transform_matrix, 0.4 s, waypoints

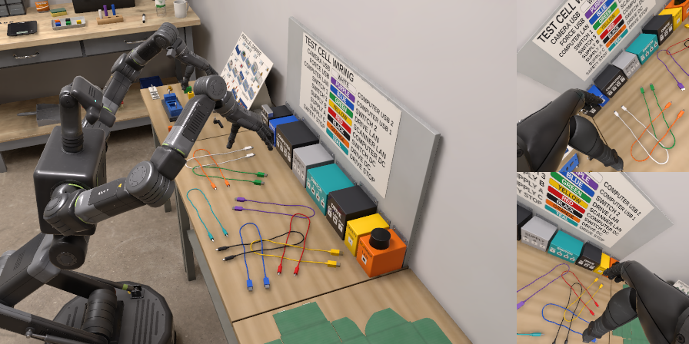R 590 -114 377, 0 -1 -100, 100 0 0, 96, tips 15 -12 123, 21 106 124, 4 106 125, -13 107 122, -28 104 102. L 446 350 341, 0 -1 -100, -100 0 0, 96, tips 15 12 123, 21 -106 124, 4 -106 125, -13 -107 122, -28 -104 102. Base. Camera 492 -1344 1183, 8 80 -59, 99 -10 0
right matrix: 0.000 1.000 0.001 0.590 1.000 0.000 -0.005 -0.114 -0.005 0.001 -1.000 0.377; gripper: 0.096; thumb: 0.015 -0.012 0.123; index: 0.021 0.106 0.124; middle: 0.004 0.106 0.125; ring: -0.013 0.107 0.122; little: -0.028 0.104 0.102
left matrix: 0.001 -1.000 0.001 0.446 -1.000 -0.001 -0.006 0.350 0.006 -0.001 -1.000 0.341; gripper: 0.096; thumb: 0.015 0.012 0.123; index: 0.021 -0.106 0.124; middle: 0.004 -0.106 0.125; ring: -0.013 -0.107 0.122; little: -0.028 -0.104 0.102
base: 0.000 0.000 0.000

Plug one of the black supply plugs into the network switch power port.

right matrix: 0.001 1.000 -0.002 0.593 1.000 -0.001 -0.001 -0.119 -0.001 -0.002 -1.000 0.374
left matrix: 0.000 -1.000 -0.002 0.449 -1.000 0.000 -0.001 0.346 0.001 0.002 -1.000 0.341
base: 0.043 -0.071 0.063
